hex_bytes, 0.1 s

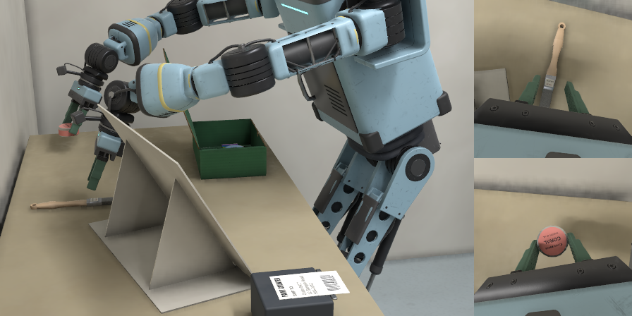R -469 599 1989, -44 86 -25, -50 0 87, 55. L -339 614 1610, -39 91 -12, -16 6 99, 49. Base. Camera 671, 0 33 94, 100 1 0

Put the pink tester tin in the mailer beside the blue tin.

8008008008008008008AD8008008008008008008D6800800800
